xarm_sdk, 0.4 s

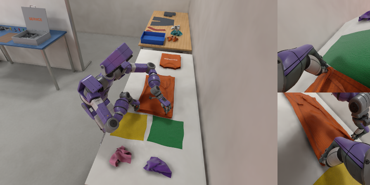R 305 79 830, -3 -3 -100, 62 79 -5, 0, tips 13 49 122, 22 46 124, 1 50 127, -13 47 122. L 582 184 858, 32 -6 -95, -93 19 -32, 0, tips 14 -42 124, 22 -52 126, 5 -45 125, -13 -47 122. Base. Camera 891 -806 1956, -40 64 -66, 84 54 2
right.set_servo_cartesian([305.3, 79.1, 830.4, -177.3, -0.4, 141.9])
right.set_gripper_position(0)
right.move_thumb(12.7, 49.4, 122.0)
right.move_index(21.6, 45.9, 124.2)
right.move_middle(1.4, 49.9, 126.6)
right.move_ring(-12.8, 47.3, 121.7)
left.set_servo_cartesian([582.0, 183.7, 857.7, -161.1, 0.1, -101.4])
left.set_gripper_position(0)
left.move_thumb(13.7, -42.0, 124.4)
left.move_index(21.9, -51.9, 126.1)
left.move_middle(4.6, -45.1, 124.8)
left.move_ring(-13.0, -47.1, 121.7)
base.move(0.0, 0.0, 0.0)

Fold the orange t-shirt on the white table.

right.set_servo_cartesian([305.3, 79.0, 830.6, -177.3, -0.4, 141.9])
right.move_thumb(19.2, 78.1, 105.0)
right.move_index(18.0, 27.2, 114.3)
right.move_middle(5.5, 36.7, 119.2)
right.move_ring(-12.8, 47.7, 121.7)
left.set_servo_cartesian([575.1, 179.4, 841.1, -160.3, -0.2, -102.1])
left.move_thumb(20.0, -78.4, 104.4)
left.move_index(18.6, -27.4, 114.2)
left.move_middle(5.1, -35.5, 119.1)
base.move(0.0, 0.1, 0.0)
